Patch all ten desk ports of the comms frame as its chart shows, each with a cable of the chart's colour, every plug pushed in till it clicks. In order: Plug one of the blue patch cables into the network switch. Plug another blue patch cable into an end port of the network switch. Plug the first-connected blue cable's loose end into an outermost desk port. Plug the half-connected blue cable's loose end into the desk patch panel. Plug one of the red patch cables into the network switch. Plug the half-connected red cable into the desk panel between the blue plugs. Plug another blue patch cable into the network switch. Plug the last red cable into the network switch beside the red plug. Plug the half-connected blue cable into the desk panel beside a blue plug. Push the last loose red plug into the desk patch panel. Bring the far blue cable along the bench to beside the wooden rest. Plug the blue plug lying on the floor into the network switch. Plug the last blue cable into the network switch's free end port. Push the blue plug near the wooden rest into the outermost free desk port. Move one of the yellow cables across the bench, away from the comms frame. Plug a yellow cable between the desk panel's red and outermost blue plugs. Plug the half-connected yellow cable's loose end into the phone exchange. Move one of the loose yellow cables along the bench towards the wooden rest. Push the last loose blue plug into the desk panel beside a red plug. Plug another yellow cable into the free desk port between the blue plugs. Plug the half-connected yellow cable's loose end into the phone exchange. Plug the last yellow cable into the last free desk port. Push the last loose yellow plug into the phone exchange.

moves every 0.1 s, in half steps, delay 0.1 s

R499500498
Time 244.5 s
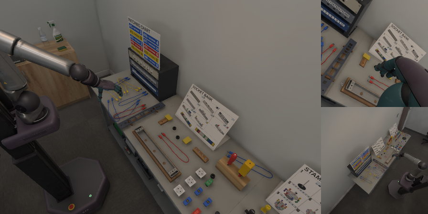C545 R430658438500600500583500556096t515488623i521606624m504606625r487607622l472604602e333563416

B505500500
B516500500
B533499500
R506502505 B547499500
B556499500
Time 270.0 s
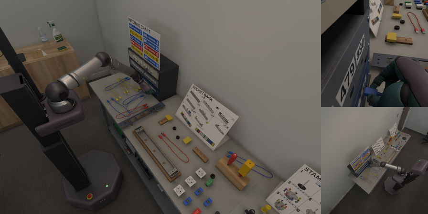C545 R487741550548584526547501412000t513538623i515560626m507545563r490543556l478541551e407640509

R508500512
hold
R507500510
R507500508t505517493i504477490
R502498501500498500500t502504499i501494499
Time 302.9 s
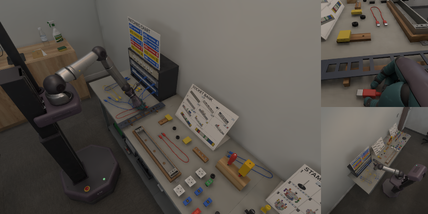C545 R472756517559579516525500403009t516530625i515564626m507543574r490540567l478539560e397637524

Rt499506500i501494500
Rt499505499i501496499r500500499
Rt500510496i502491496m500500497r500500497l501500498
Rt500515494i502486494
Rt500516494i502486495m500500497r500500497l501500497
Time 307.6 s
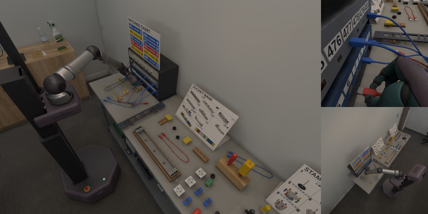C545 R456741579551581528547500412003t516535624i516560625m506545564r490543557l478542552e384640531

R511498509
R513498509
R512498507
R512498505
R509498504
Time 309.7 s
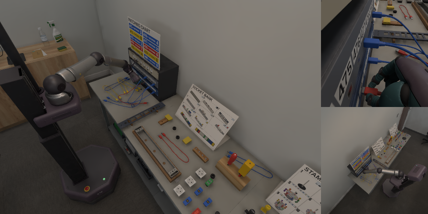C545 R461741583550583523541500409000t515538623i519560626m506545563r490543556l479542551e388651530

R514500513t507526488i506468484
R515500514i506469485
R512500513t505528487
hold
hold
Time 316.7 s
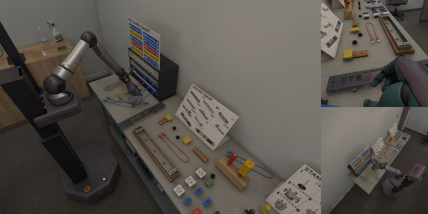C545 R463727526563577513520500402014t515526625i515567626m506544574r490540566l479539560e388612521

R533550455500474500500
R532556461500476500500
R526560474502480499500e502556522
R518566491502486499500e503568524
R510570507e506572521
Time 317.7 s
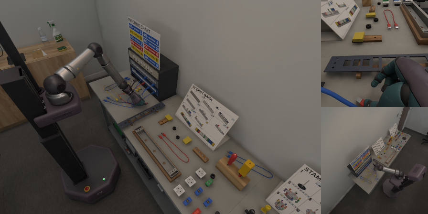C545 R470750525559577524538500407014t515526625i515567626m506544574r490540566l479539560e391633527

R497526518
R500524508
R503518503
R502512501
hold
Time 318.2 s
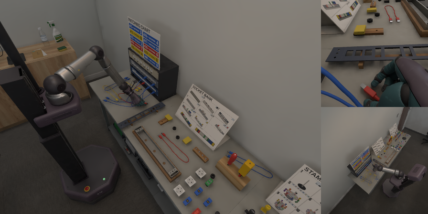C545 R469756529559577524538500407014t515526625i515567626m506544574r490540566l479539560e392638527

Rt499500499
R499502498t499499499
hold
Rt499499500
Rt499503501i500494500
hold
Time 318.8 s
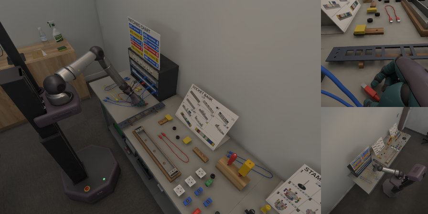C545 R470756529560577524538500407014t515526624i515567626m506544574r490540566l479539560e392639527

Rt499504500i500493499
Rt499506500i500493500
hold
Rt499505500i501495500
Rt499505499i501495499
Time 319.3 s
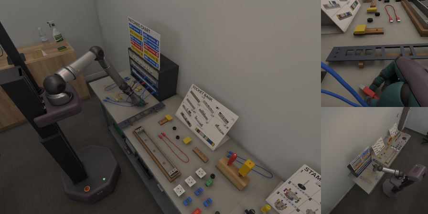C545 R469756529559577524538500407005t516531625i516558626m506544574r490540566l479539560e392639527

Rt500511496i502488496m500500498r500500498l500500498
Rt500517495i503483494m500500497r500500497
Rt500517494i503483493m500500497r500500497l501500497
Rm500500497r500500497
Rm500500497r500500497l501501497
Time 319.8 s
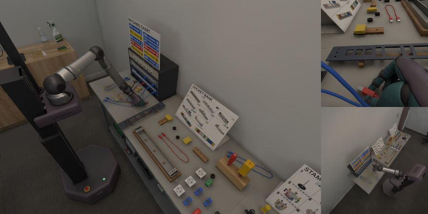C545 R469756529559577525538500407001t517533624i517555626m506544571r490540563l479539557e392639527

Rt500516495m500500497r500500497
hold
Rm500500497r500500497l500500498
hold
R494492495m500500497r500501497l500500498
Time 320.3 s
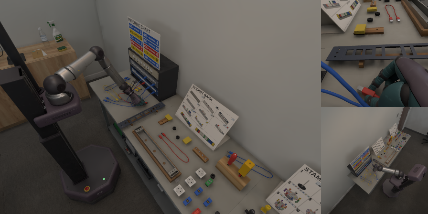C545 R469756529559577525538500407001t517533624i517555626m506544566r490540559l479540553e392639527

R483480490
R466456485t500514496i501486495m500501498l500501499
R452432479t501509498i501490497m500501498r499501499l500501499
R448410478504500501500t501507498i500492497m500501499r499502499e452406499
R453392481509498504500t501508498i501491497r500501500
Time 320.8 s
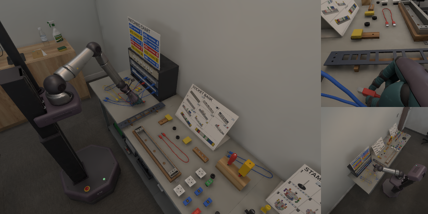C545 R464748526559577525538500408002t514533624i517556626m506545563r490542556l478541551e388632528

R466378489514498506500t502510497i502489496m500500501
R480370495519496509500t502508498i502491497l500500501
R493380504524496512500t502510498i502490497
R501400512532494516500t502511497i501488496
R506426519535492519500t502508498i501491497
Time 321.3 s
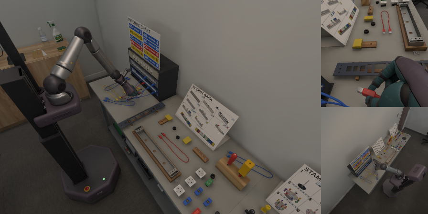C545 R458723526554576536540515409002t514534625i517556626m506545564r490542557l478541552e381605520

R509448522539492520500e511438438
R509466524539492520500i501491497
R512476526539492520500r500500501
R512484526537492520500
R512488526540492522500t502509498i501490497
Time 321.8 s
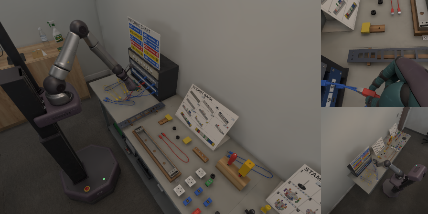C545 R459713533541569560540545420002t514533625i516556626m506545564r490542557l478541552e384591507

R512492526540492522500t502508498i502491497r499500500
R512494526540492522500t502510497i502489496r499500499
R512496528538492522500t502511497i502488496m500500499r500501499l500500499
R512498528538494522500t502510497i501490496r500501499
R512498526538494522500t503511497i502488496e628528340
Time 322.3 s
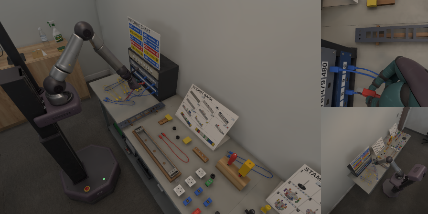C545 R461712540527555579534571439002t513534624i516556626m506545564r490543557l478541552e395589494

R510498528538492524500t503513496i502487495r500500499l501501499e635556319
R510496528538492524500t503514496i502485495e633588301
R513494530538492524500t503515495i502483493e615618310
R511498530538492524500t504516495i503483493e598646323
R511500532538494524500e579668343
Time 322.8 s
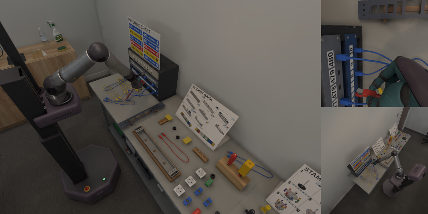C545 R463711547515535593522590463001t513534624i516555626m506545563r490543556l478542551e421601459

R511506530538494524500e557680369
R510514528536494523500t504514496i503486495e537682399
R510524526531494522500t504515495i503484494e520676427
R507534525528496519500t503514496i502486495e511668451
R510542526523496516500t503509498i500490497m500500499
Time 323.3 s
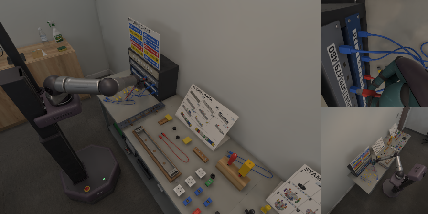C545 R466713554506512599506599488001t513534624i517556626m506545563r490543556l478542551e434637432

R516542527518498511500t503507498i501491497m501500500l500500501
R520536525513498509500m500500501r500500501l500499501
R521526521
R515514514
R509506508
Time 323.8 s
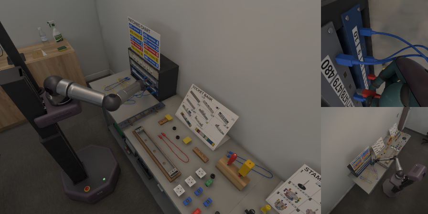C545 R470720559504501600499600499002t514533624i517556626m506545564r490543557l478541551e433663430

hold
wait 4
R498498501
R497498503
hold
hold
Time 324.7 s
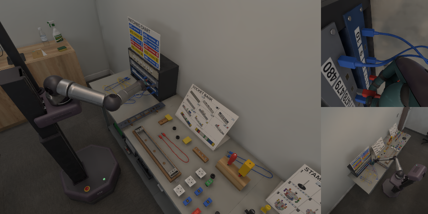C545 R471721560505501600499600499002t514533624i517556626m506545564r490543557l478541552e433665432

hold
R499500498506496507500
R499502498510492514500
R504504501510492514500
R508502506
R511500509
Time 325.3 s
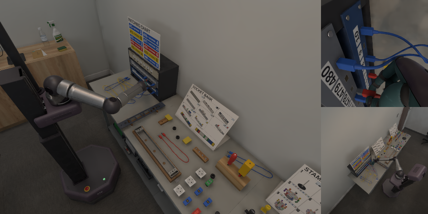C545 R471721561501497600493600503002t514533624i517556626m506545564r490543557l478541552e432671431

R511498509
R509498508
R508498506
hold
hold
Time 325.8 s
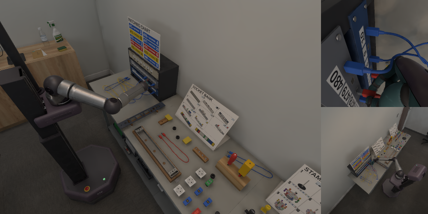C545 R473722562501496600492600504002t514533624i517556626m506545564r490543557l478541552e432674434

Rt502510497i501489496
Rt503512497i502488496
Rt503513496i502486495m500500499r500500499
Rt503514496i502485494
R502496501t504516495i503483493l500501499
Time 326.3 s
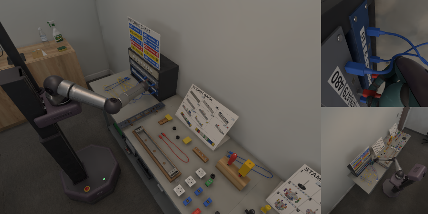C545 R473722562501496600492600504001t513534624i516556626m506545564r490543557l478541552e432674434

R503496503
R506496505t504516495
Ri501483493
hold
hold
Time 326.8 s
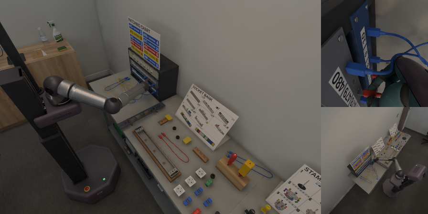C545 R474722563501496600492600504001t511534624i516555626m506545563r490543556l478542551e432674435

hold
hold
R491496496
R480496489
R480496487
Rt504512497i502488496
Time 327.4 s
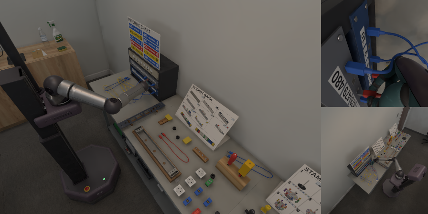C545 R473721562501496600492600504001t512534624i516555626m506545563r490543556l478542551e432673434

R494498495500500500500t504508498i502491497
Rm500500501l501499501
Ri501491497r500500501
hold
R499498498499500504500
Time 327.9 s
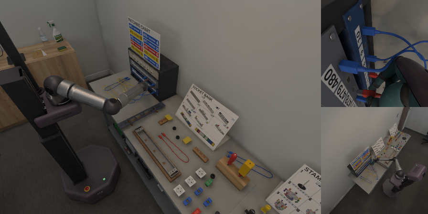C545 R471721561501496600492600504002t513534624i517556626m506545564r490543556l478541551e432673432

R503496495496498514500
R505494494495496518500
R505494496496498516500
R507496502
R507498504499500502500
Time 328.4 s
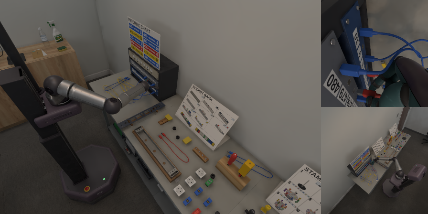C545 R472721560500499600484599501002t513534624i516556626m506545564r490543557l478541552e432673433

R508498506
R508498506
R506498505
R503498503
Rt503510498i502489497m500500501
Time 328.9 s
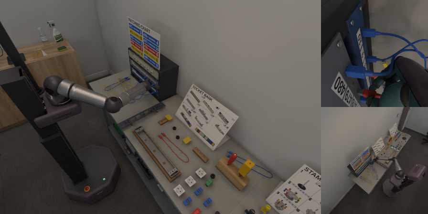C545 R474721561500499600483598501002t513534624i516556626m506545564r490543557l478541552e432673435

Rt503511497i502487496m500499500
Rt504512497i503485495m500500499r500500499
Rt504514496i503483494l500501500
Rt504516495i503482493
R497496497i503481493
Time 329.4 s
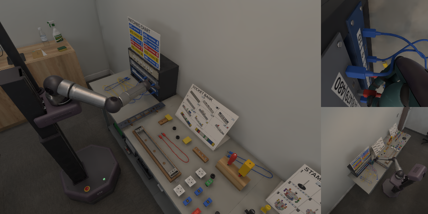C545 R474721562500499600482598501000t512535624i517556627m506545563r490543556l478541551e432673436

R489496491t505516495l500500499
R484498488
hold
R493498496t505511497i497487495
R496498499t505507498i496491496
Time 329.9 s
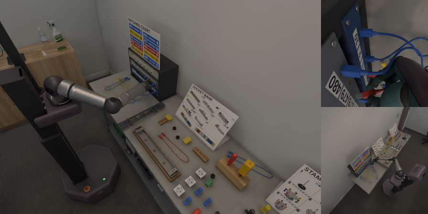C545 R472721560500499600483598501000t511536624i522554627m506545563r490543556l478542551e432672433

Rl501500501
Rm500500501r499500501
Rt504509498
hold
R498500499501500502500
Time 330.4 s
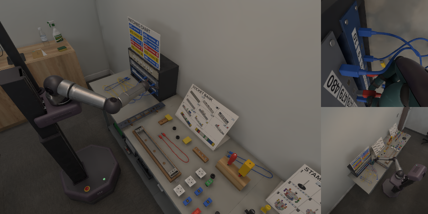C545 R472721560500499600483599501001t512534624i517556626m506545564r490543557l478542551e432672433

R496500501501498510500
R497502503499498517500
R500500506500498515500
R504500507500498508500
R506498507
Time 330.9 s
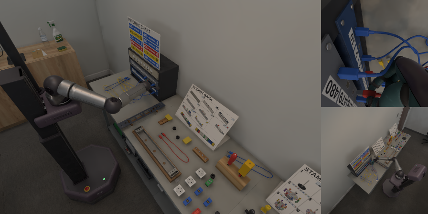C545 R472721561499500600476597500001t512534625i517555626m506545564r489543557l478542552e432673435

R506498505
R506498505
R506498505
R505498503
hold
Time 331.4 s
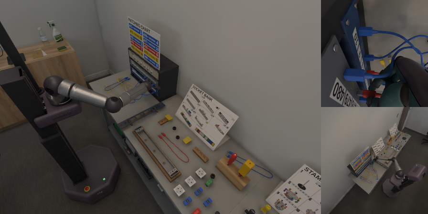C545 R473721562498499600474597501001t512534625i517555626m506545564r489543557l478542552e432674437

hold
hold
Rt504514496i501486495l500499501
R503498503t504516495i502484494
R508496506m500500499r500500499l500500499
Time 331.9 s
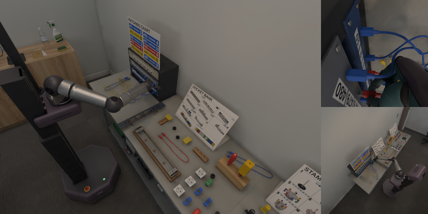C545 R474721562498499600475597501001t512534625i517555626m506545564r489543557l478541552e432674438

R511496509
R511494509t505518494i502481492
R509494508t506520493i503478491
Rt507523492i504475489
Rt507526490i505472487
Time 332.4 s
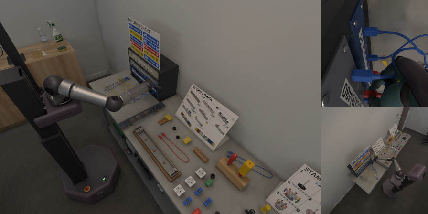C545 R475721563498499600474597500000t510535624i516556626m506545563r490542556l478541551e433674440

Rt508528488i506470485
Rt508529488i506468484
hold
Rt508527489i505469485r500501500
R500496500t507518493i503480491m500500502r500500502l501500501
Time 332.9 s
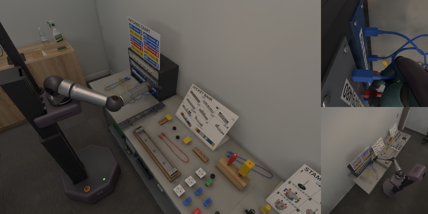C545 R475721563498499600474597500000t509537624i516556626m506545563r490542556l478541551e433674440

R499498498499500498500t506501499i500498497m500499505r500498506l501499503
R499496498493498492500t505490501i496512500m500497509l501498507
R499496496485498484500t504489501i493512499m500499508l500499504e512454505
R495492497476496476500t503490501i496511499m500500506r500500502
R493490496471496471500t500496500i497506498m500501502r500500502l500500502
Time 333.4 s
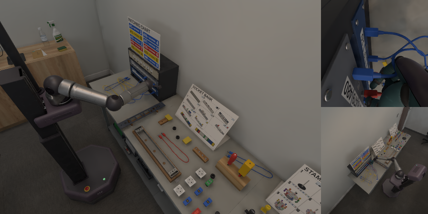C545 R475721563498502600478597497009t515529624i516565626m506542572r490541562l478540557e433672440

R491490498468494468500i498504499
R491490498466494468500t500501500r500500502
R494490500465496466500t500501500i499500500r500500502l501500501
R494490500465496466500i499499500
R494490500465496466500i500498501l501500501
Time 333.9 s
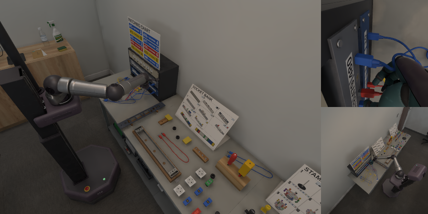C545 R474721563498525597500597475017t515526624i514571625m507543574r490541565l478539559e436653444

R494490500466496468500i500497501
R494490500466498468500
R494490502464498469500i500497500
R494490502463498467500
R495492504463498467500i500498500
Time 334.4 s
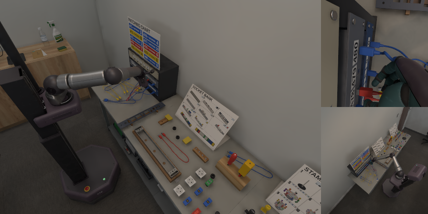C545 R473720563505548588523585452015t515526624i514568626m507543574r490541566l479539559e435632456

R495494504464500469500
R493494504464500469500e467454587
R493494504464500469500i501500500e465462585
R493494504464500469500
R493494504464502471500
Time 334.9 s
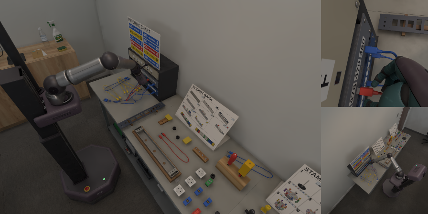C545 R473720563518567572541562433014t515526624i515567626m507543574r490541566l479539559e429620474

R495494506464502471500
R495494506464502471500
R496496507464502471500
R495498506467504472500
R495498506469504474500
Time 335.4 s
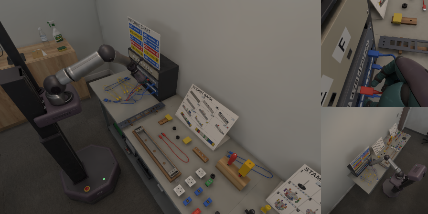C545 R472719564534578553551532420014t515526624i516567626m507543574r490541566l479539559e421618490

R497498505472504477500
R497496505475502480500
R499496502480502483500
R498498501483502486500
hold
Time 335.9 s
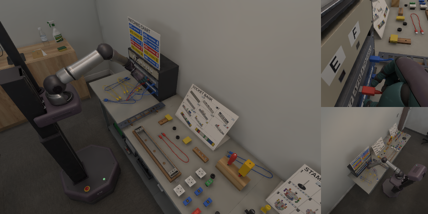C545 R473719565549580536552506415014t515526624i516567626m507543574r490541566l479539559e415623502

hold
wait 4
R499500496
hold
hold
hold
